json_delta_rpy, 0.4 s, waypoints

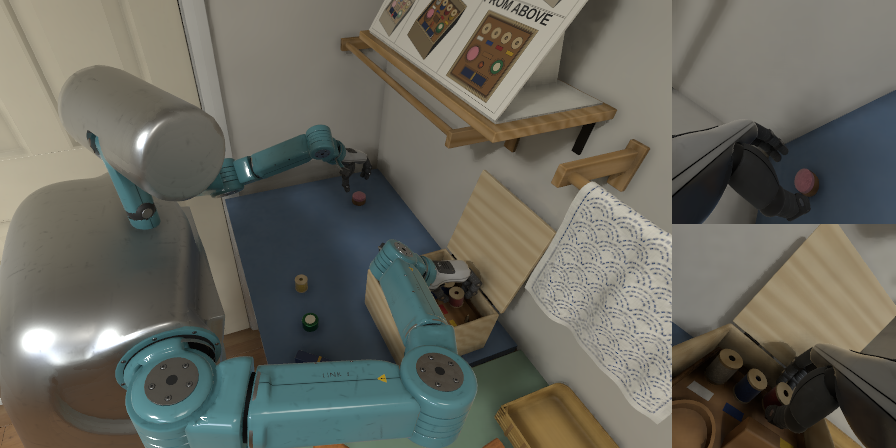R 649 -120 112, 32 -9 -94, 92 -22 34, 29, tips 15 25 124, 21 69 125, 4 70 125. L 651 346 108, 13 5 -99, -94 -32 -14, 61, tips 15 -9 124, 21 -85 125, 4 -85 125. Base. Camera 164 -501 807, 33 67 -67, 90 -43 2

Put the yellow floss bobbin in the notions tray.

{"right": {"position": {"x": 0.0, "y": 0.0, "z": 0.1}, "grip": 0.35, "thumb": {"thumb_x": 0.0, "thumb_y": -2.0, "thumb_z": 0.0}, "index": {"index_x": 0.0, "index_y": 2.3, "index_z": 0.0}, "middle": {"middle_x": 0.0, "middle_y": 1.5, "middle_z": 0.0}}, "left": {"thumb": {"thumb_x": 0.0, "thumb_y": 0.3, "thumb_z": 0.0}, "index": {"index_x": -0.1, "index_y": 0.2, "index_z": 0.0}, "middle": {"middle_x": 0.0, "middle_y": -0.2, "middle_z": 0.0}}}
